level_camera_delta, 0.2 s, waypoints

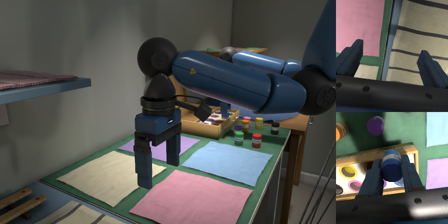R 247 298 1087, 0 100 0, -52 0 -85, 33. L -18 260 481, 0 100 0, -52 0 -85, 94. Base. Camera 426, 0 27 96, 100 1 0

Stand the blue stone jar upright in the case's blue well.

R434505531500500500497 L500500500 B500500500
